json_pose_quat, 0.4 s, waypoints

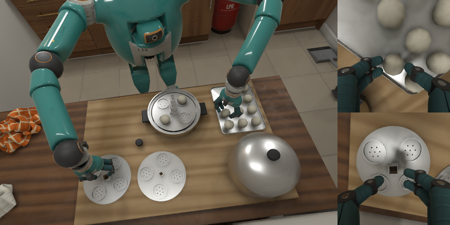R 643 -322 82, 0 0 -100, -13 99 0, 35, tips 0 -26 145, 12 26 147, -12 25 146. L 523 225 40, 0 1 -100, 87 50 0, 37, tips 0 28 146, 12 -27 147, -12 -27 147. Base. Camera 887 -83 805, -50 8 -86, 27 96 -7
{"right": {"position": [0.643, -0.322, 0.082], "rotation": [0.002, 0.067, -0.998, 0.000], "gripper": 0.035, "thumb": [0.000, -0.026, 0.145], "index": [0.012, 0.026, 0.147], "middle": [-0.012, 0.025, 0.146]}, "left": {"position": [0.523, 0.225, 0.040], "rotation": [0.001, -0.502, -0.865, -0.003], "gripper": 0.037, "thumb": [0.000, 0.028, 0.146], "index": [0.012, -0.027, 0.147], "middle": [-0.012, -0.027, 0.147]}, "base": [0.000, 0.000, 0.000]}

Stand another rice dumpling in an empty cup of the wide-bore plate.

{"right": {"index": [0.012, 0.025, 0.147], "middle": [-0.012, 0.026, 0.146]}, "left": {"position": [0.523, 0.225, 0.038], "gripper": 0.018, "thumb": [0.000, 0.023, 0.146], "index": [0.012, -0.024, 0.147], "middle": [-0.012, -0.024, 0.147]}}
